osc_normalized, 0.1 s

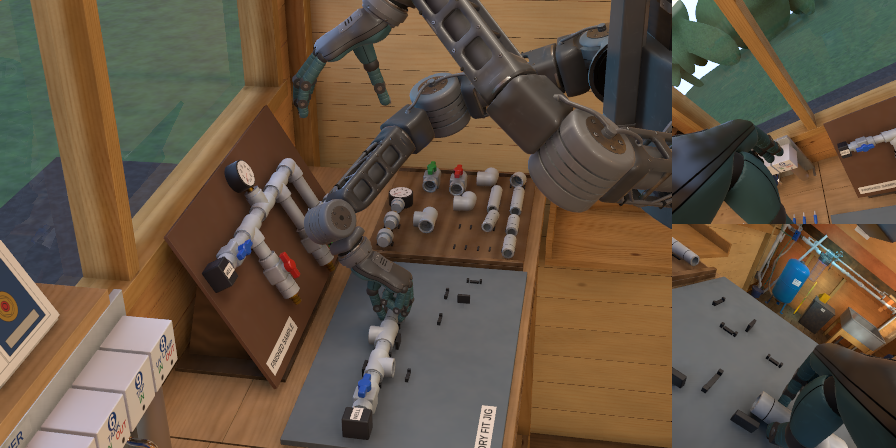R 478 -74 38, 0 0 -100, -94 33 0, 10, tips 17 29 124, 16 63 125, 7 45 63, -10 43 55. L 566 143 553, 0 0 -100, -100 0 0, 96, tips 15 12 123, 21 -106 124, 4 -106 125, -13 -107 122. Base. Camera 686 1536 1107, -6 -88 -47, -99 10 -5

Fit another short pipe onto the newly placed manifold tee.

[0.005, 0.014, 0.000, 0.000, 0.000, 0.000, 1.00, 0.000, 0.000, 0.000, 0.000, 0.000, 0.000, 0.000, 0.000, 0.000, 0.000, 0.000, 0.000, 0.000, 0.000, 0.000, 0.000, 0.000, 0.000, -1.00, 0.000, 0.000, 0.000, 0.000, 0.000, 0.000, 0.000, 0.000, 0.000, 0.000, 0.000, 0.000, 0.000, 0.000, 0.000]
